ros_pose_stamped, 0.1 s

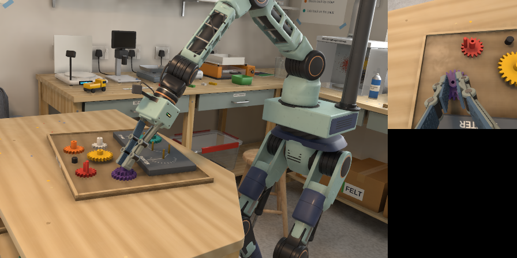R 761 -41 52, 59 -4 -81, -5 -100 1, 15. Camera 1342 765 441, -68 -67 -28, -72 69 8
pose: {position: {x: 0.7610, y: -0.0413, z: 0.0522}, orientation: {x: 0.951, y: -0.024, z: 0.309, w: 0.013}}
gripper: {position: 0.0148}

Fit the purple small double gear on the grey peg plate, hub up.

pose: {position: {x: 0.7610, y: -0.0414, z: 0.0561}, orientation: {x: 0.950, y: -0.024, z: 0.310, w: 0.013}}
gripper: {position: 0.0000}
